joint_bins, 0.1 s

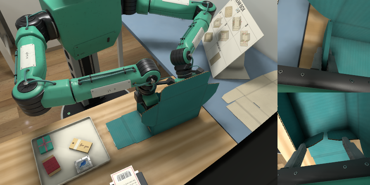R joints 91 20 -88 92 91 -93 -5, 586 -21 883, -1 0 -100, 97 -23 -1, 87. L joints 83 49 -91 114 51 -68 64, 644 191 837, 58 -9 -81, -16 -99 0, 9. Torso joints 507. Base. Camera 1005 -370 1585, -54 40 -74, 59 81 1

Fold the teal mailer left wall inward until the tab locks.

128 128 128 128 128 128 128 203 127 128 126 127 126 130 129 19 127 128 128 128
